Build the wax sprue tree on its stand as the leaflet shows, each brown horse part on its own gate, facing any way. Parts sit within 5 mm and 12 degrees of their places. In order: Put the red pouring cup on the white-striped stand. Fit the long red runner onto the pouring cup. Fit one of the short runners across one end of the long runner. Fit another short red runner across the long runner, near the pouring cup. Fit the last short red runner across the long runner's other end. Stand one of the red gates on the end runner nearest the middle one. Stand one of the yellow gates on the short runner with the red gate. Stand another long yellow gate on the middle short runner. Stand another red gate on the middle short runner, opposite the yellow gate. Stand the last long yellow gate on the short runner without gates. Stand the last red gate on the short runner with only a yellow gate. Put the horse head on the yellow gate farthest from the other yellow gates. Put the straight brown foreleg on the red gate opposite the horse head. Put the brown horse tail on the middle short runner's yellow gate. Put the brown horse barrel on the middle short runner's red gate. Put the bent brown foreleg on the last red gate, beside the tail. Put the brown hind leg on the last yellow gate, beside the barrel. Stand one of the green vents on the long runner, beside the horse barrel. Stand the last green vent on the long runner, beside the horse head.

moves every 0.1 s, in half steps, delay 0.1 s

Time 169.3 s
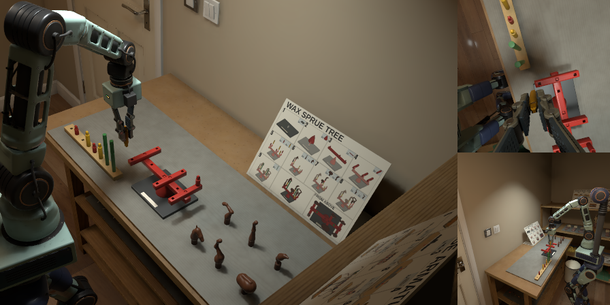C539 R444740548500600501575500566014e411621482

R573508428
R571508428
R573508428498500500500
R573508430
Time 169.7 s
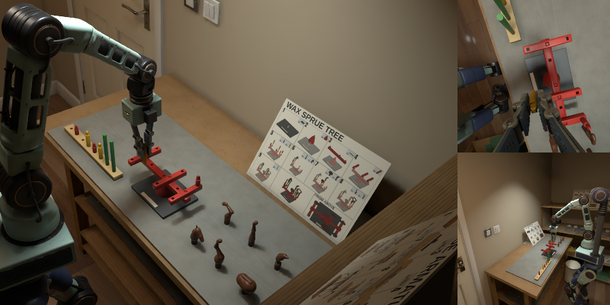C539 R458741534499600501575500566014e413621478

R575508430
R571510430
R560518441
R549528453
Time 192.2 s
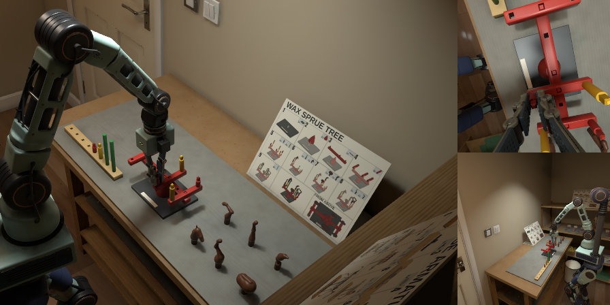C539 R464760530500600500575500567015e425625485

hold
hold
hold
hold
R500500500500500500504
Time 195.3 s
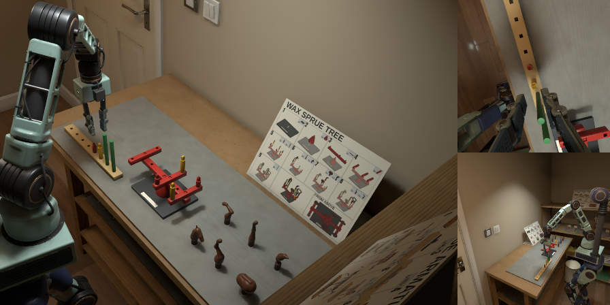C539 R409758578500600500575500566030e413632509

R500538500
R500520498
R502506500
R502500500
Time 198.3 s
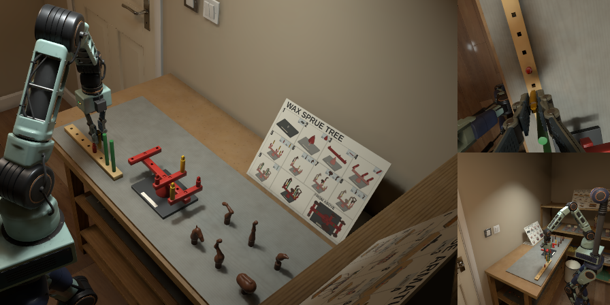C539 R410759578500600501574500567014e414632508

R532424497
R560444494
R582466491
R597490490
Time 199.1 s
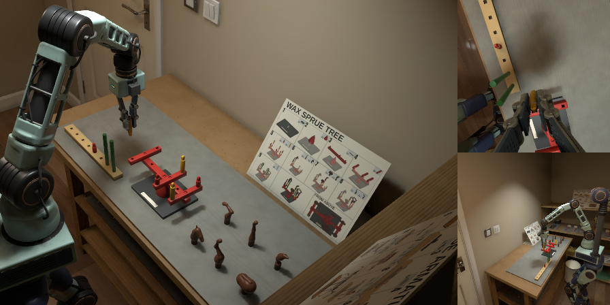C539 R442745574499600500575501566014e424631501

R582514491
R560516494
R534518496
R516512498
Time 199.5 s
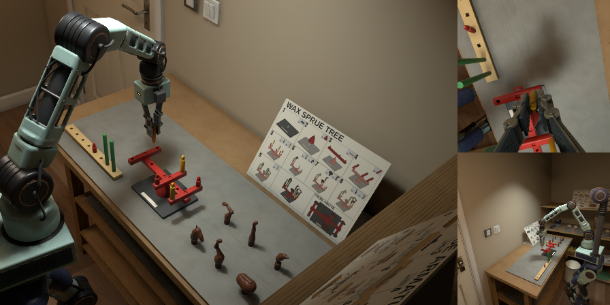C539 R459749572500600500575500566014e431635502

hold
hold
hold
R496510500
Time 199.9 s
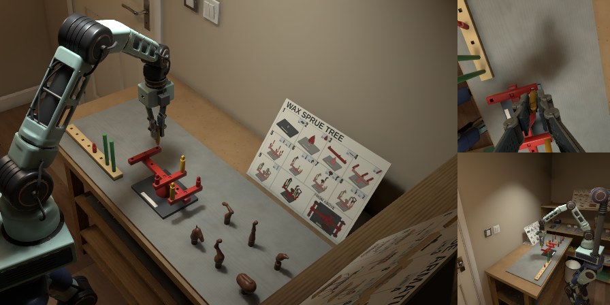C539 R459750572500600500575500566014e431635502

R496518498
R498522500
R498520500
R498520500
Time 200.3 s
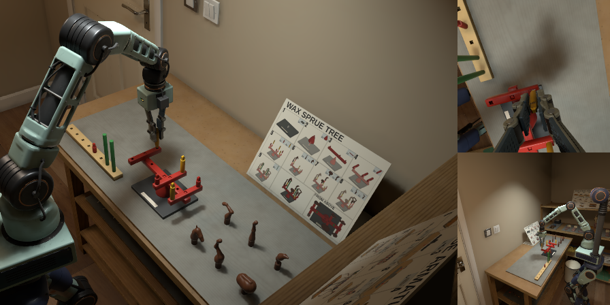C539 R459754572500600500576500566014e432636504

R498520500
R498512500
hold
hold
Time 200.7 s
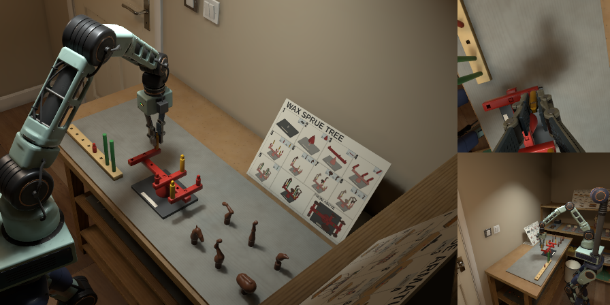C539 R458757572500600500576500566014e432637505

hold
R500496500
R500490502500500500510
R500492502500500500509
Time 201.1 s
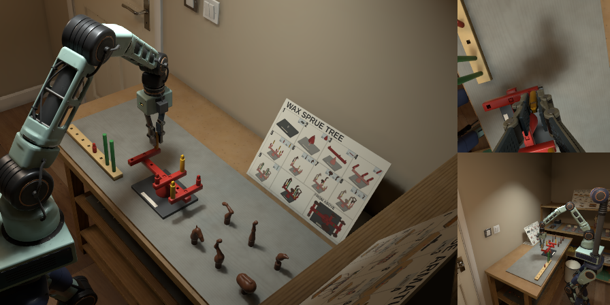C539 R458755573500600500575500566020e432636504

hold
hold
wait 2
R500500500500500500504
hold
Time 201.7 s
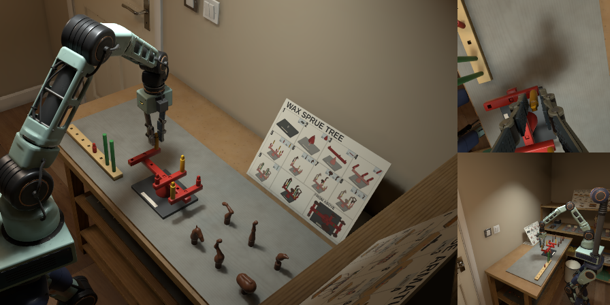C539 R458755573500600500575500566023e432636504

hold
hold
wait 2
R500480500
R500458500
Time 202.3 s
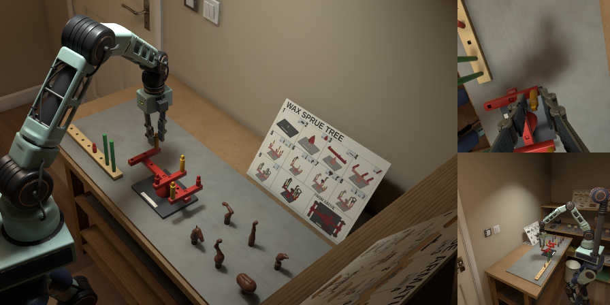C539 R458755572500600500575500566027e431636504

R500438498
R494434501
R467452508
R437478517
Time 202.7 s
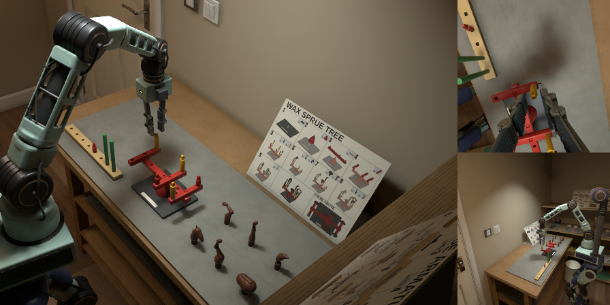C539 R455741573500600500576500566027e427632499

R416508521
R408528522500500500503
R404536524
R404538524500498502500
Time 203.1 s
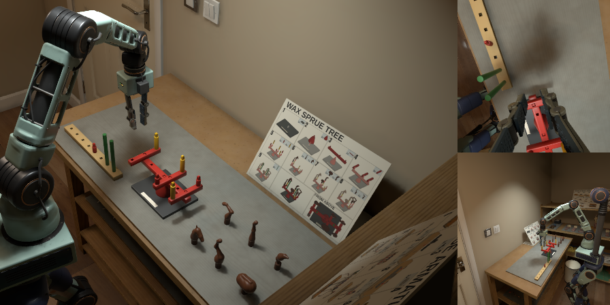C539 R439744577501600500576500566030e421631503

R402538524
R404536522
R408538522
R412544521
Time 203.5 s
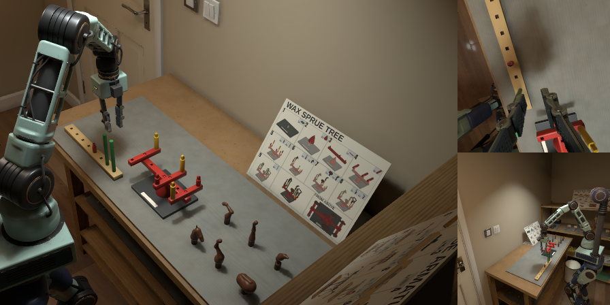C539 R415754583500600500575500566030e416634510

R427552518
R449556513e480522538
R475550507
R490540503
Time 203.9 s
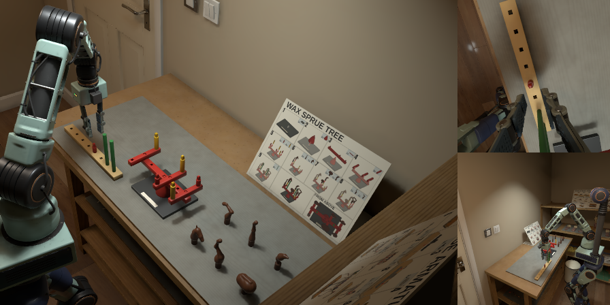C539 R403764586500600499575500566030e412639519

R498520500
hold
hold
hold
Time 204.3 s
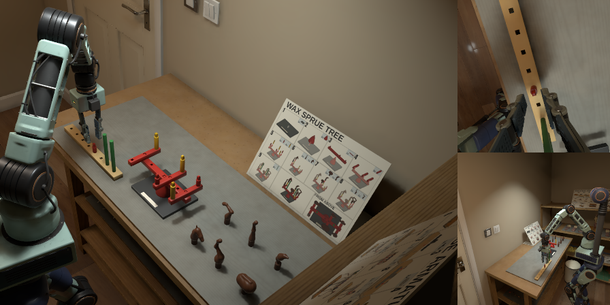C539 R403768586500600500575500566030e412640520

R500520500
R500538500
R500548500
R500544500
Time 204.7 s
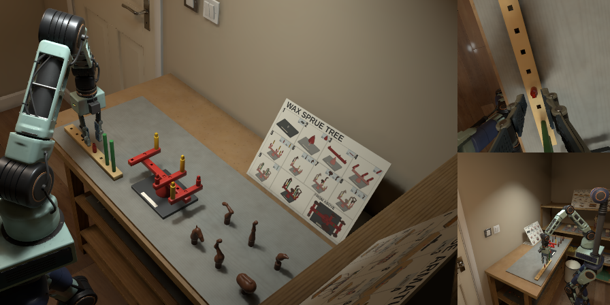C539 R403774586500600500575500566030e412643524

R500536498
R500522500
R500512500
hold
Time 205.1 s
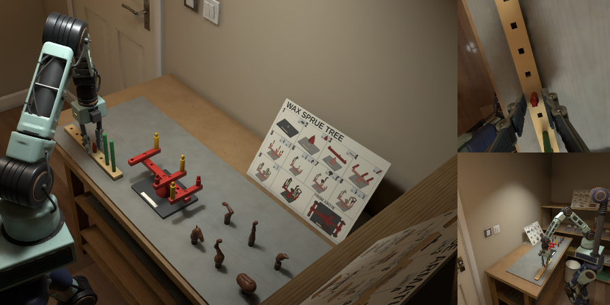C539 R403781586500600500575500566030e412646527

hold
R500500500500500500470
hold
hold
hold
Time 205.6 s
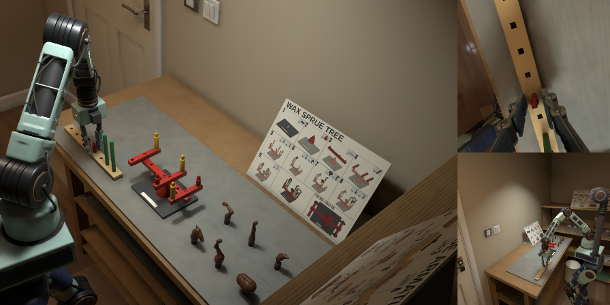C539 R403781586500600500575500566018e412646527

hold
hold
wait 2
R500480500
R500460500
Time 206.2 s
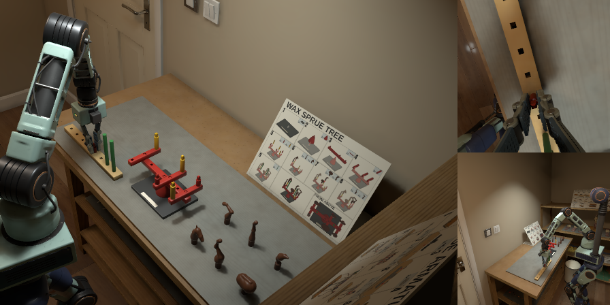C539 R403779586500600500575500566014e412645526

R500440500
R500430500
R500422500
R502422498
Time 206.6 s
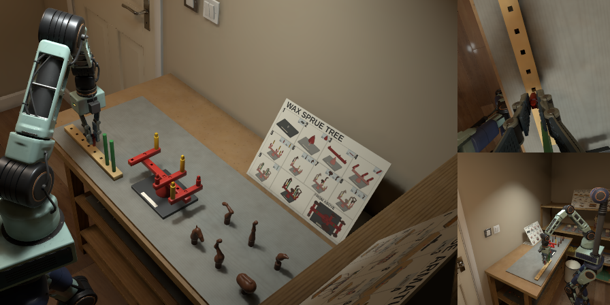C539 R403766586500600500575500566014e412638518

R506422495
R511422491
R526426479500498500500
R543436465
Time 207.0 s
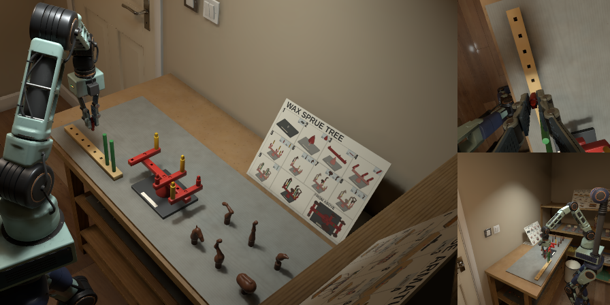C539 R406747583500600500575500567014e411631508

R563456451
R576478440
R584494435498498500500
R583500433
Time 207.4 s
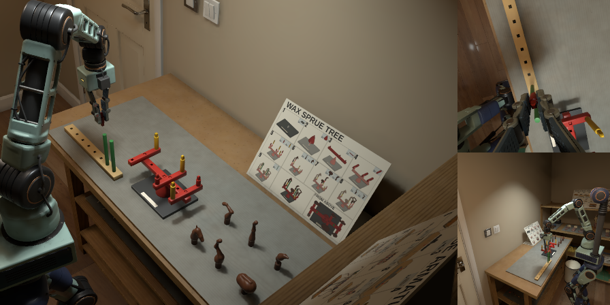C539 R421741571499600501574500567014e413625495

R582508435498498498500
R578518439
R559538453
R541554468
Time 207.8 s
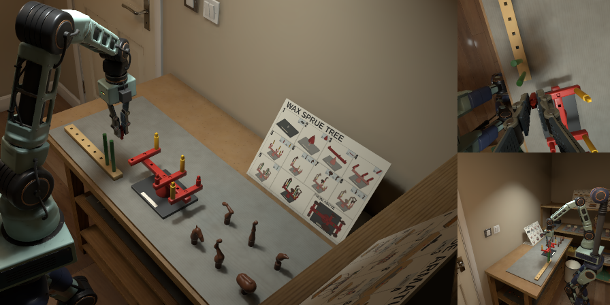C539 R437745558500600500573500568014e416624490

R520552484
R510540495
R502520500
hold
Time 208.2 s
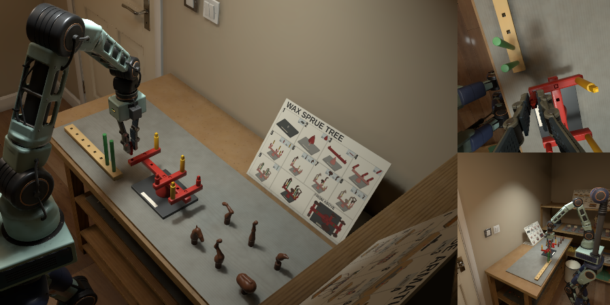C539 R440754556500600500573500568014e419626493

hold
hold
R502510498
R504520498
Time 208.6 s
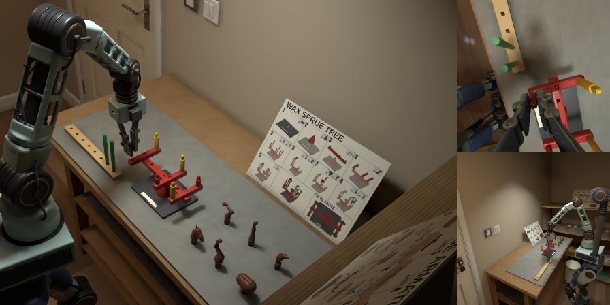C539 R440754556500600500573500568014e419626493

R502522498
R500520500
R498520500
R498520500
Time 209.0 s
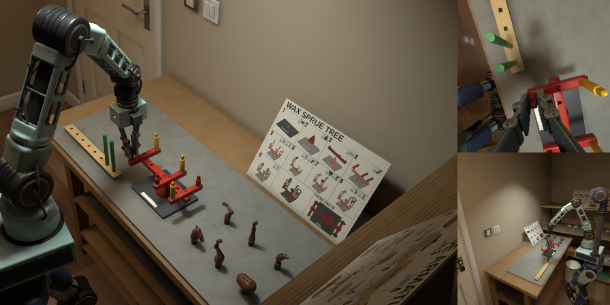C539 R441759556500600500573500568014e421628495

R498512500
R498504498
hold
hold
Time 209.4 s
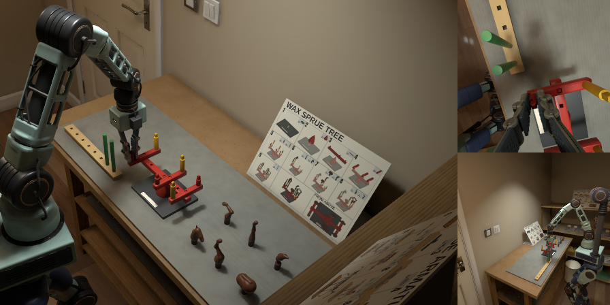C539 R440761555500600500573500568014e422628496

R500500500500500502513
hold
hold
hold
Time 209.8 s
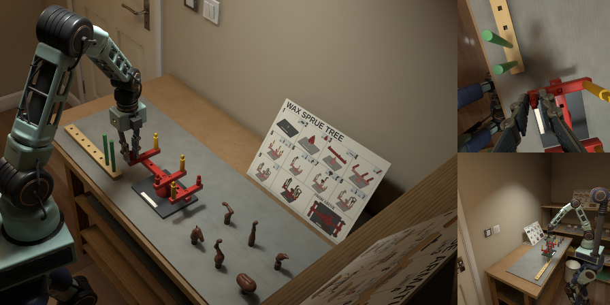C539 R440761555500600500573500568027e422628496

hold
hold
R500478500
R500456500
R502436498
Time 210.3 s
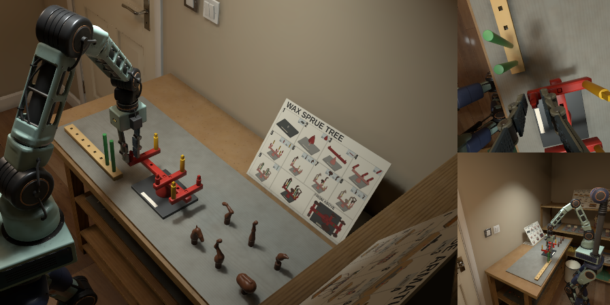C539 R440758556500600500573500568027e420627493

R509428491
R531442467
R554464440498500500505
R566482425
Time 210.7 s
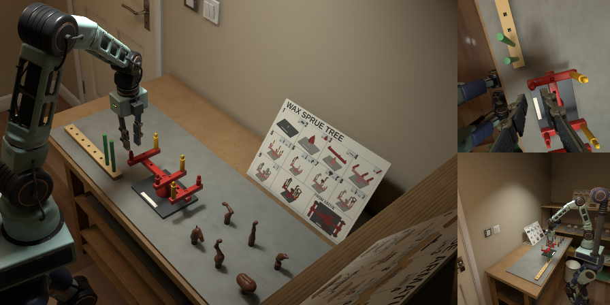C539 R445744550500600501573500568027e415622484

R570492420498500500507
R572494418
R574494418500502500504
R572496420
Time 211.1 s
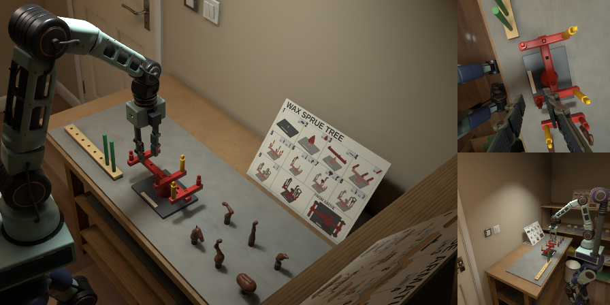C539 R461742533499600501573500568037e415621477

R574496418498502498503
R574494418
R572494418498502498503
R570498420
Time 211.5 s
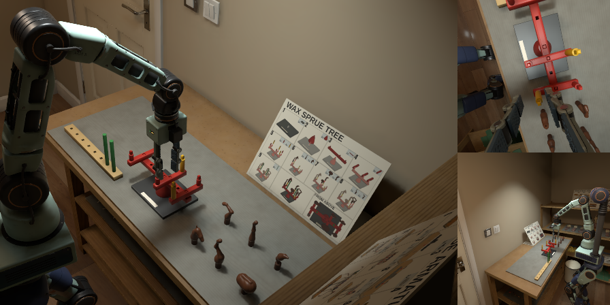C539 R477741515500600501574500567044e418621473

R568504422
R561524431
R549548447
R531564467
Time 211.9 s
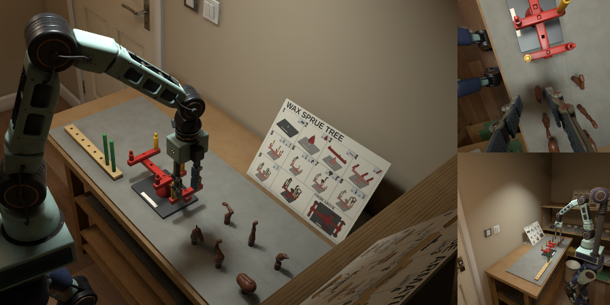C539 R491744499500600501575500566045e427624471

R516570482
R506560495
R500544500500500500500
R498522502
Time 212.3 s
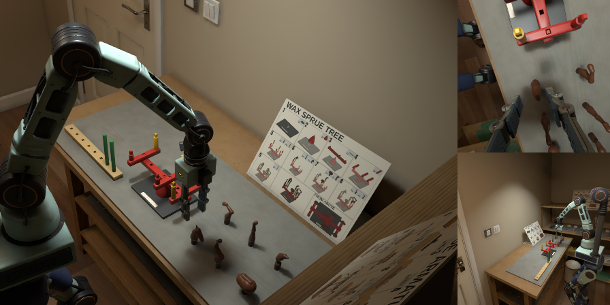C539 R494759495499600500575500566045e436628473

hold
hold
hold
R506520497
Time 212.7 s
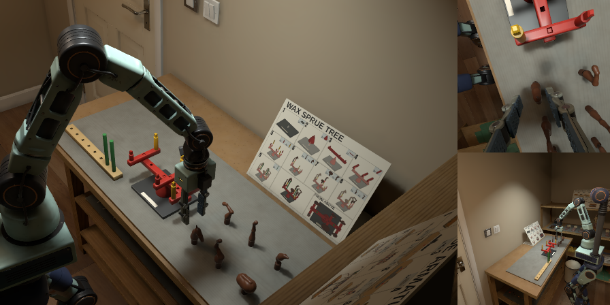C539 R494760495500600500575500566045e436628473

R510542497e528518513
R508564497
R502574500
R500570500
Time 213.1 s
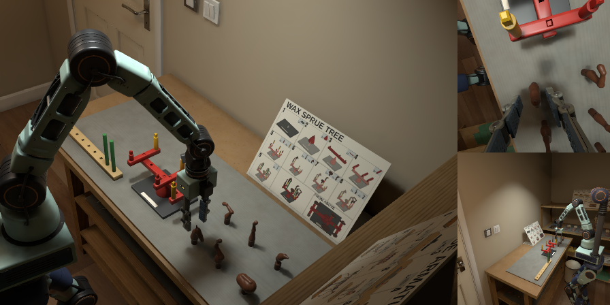C539 R495773495499600500575501566045e445634476

R500554500
R500540500
R500526500
R500512500
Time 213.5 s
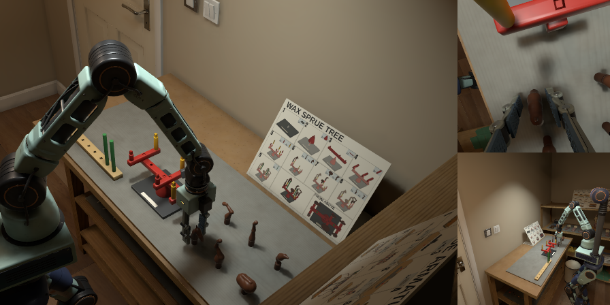C539 R496782495499600500575501566045e451638478

hold
hold
R500500500500500500460
R500500500500500500460
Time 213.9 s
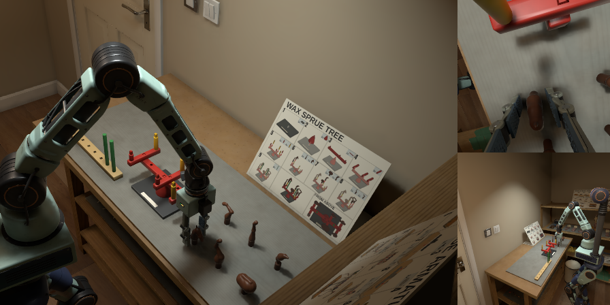C539 R495783495500600500575500566043e451639478

R500500500500500500460
R500500500500500500466
hold
hold
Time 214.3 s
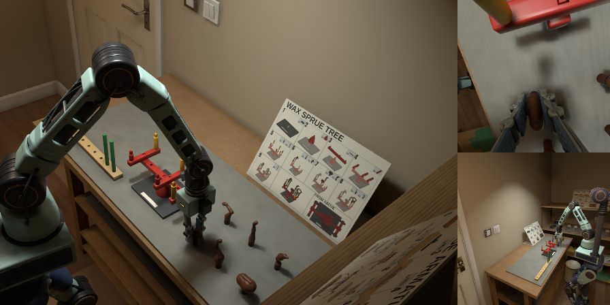C539 R495783495500600500575500566023e451639478

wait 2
R500482500
R500462500
R500444498
R500434498
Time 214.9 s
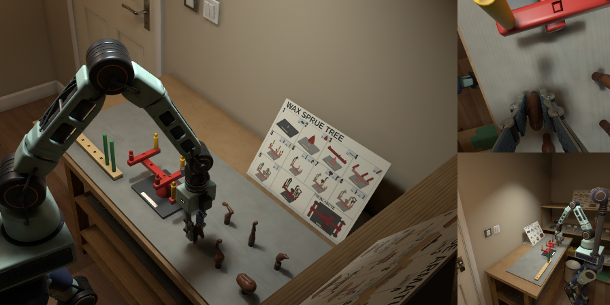C539 R496774495500600500575500566023e446635476

R498426500500500500500
R498424502
R498424504
R495424511
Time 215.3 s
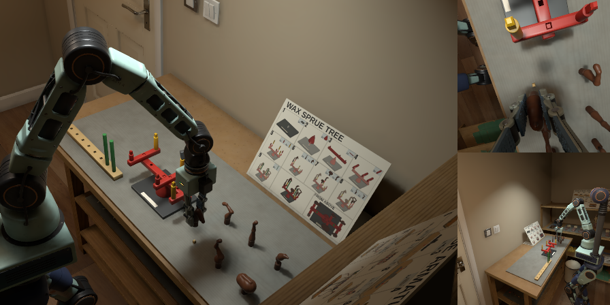C539 R495759495501600500575499566023e435628473

R487428526
R478432543
R470452561
R464470578
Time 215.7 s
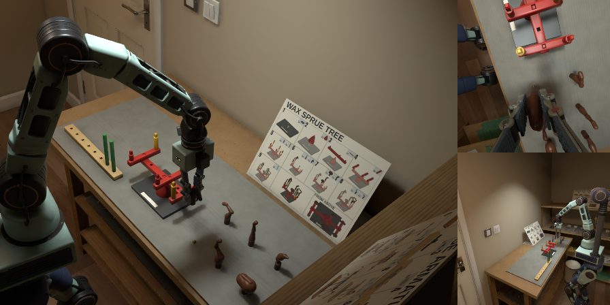C539 R490744506500600500575500566023e426624473

R457484589
R455492591
R456494593
R457494591502502500500
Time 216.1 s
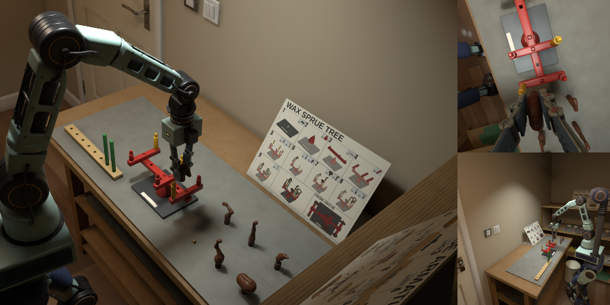C539 R481742524500600500575500566023e423624478

R455496591
R454496593
R455494591
R457494591
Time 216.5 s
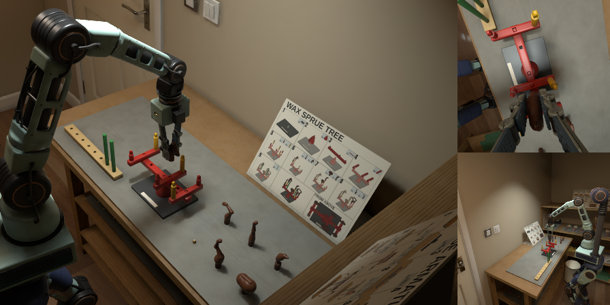C539 R470741547500600500575500566023e424625485

R456494593
R455494591
R460494581
R467496566
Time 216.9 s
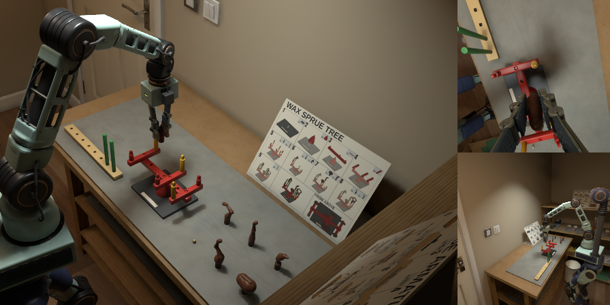C539 R461739565500600499575500566023e425629495

R475498551
R484500536e494508523
R490500519
R496500504502502500500
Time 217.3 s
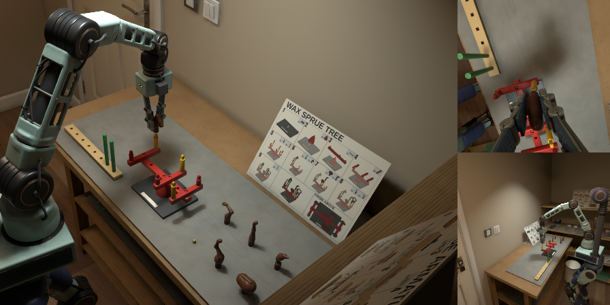C539 R458739572500600500575500566023e425631500

hold
hold
hold
hold
R500508502500496500500
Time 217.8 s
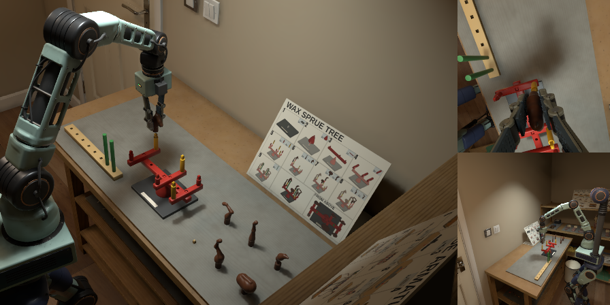C539 R458739572500600500576500565023e424631499

R500518504500494500500
R500520502
R500518500
R500518500
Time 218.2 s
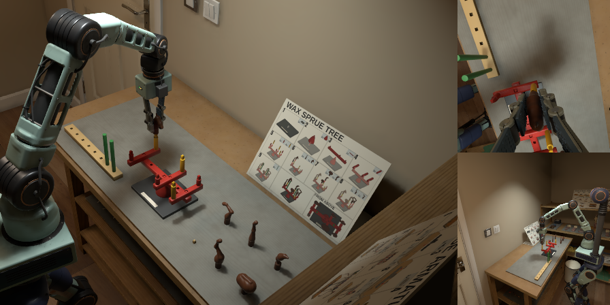C539 R458743572500600500574500567023e426632501

R500518500
R500512500
hold
hold
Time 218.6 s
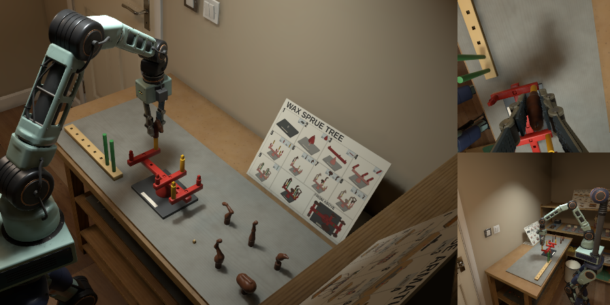C539 R458746572500600500574500567023e426633502

hold
hold
R500500500500500500514
hold
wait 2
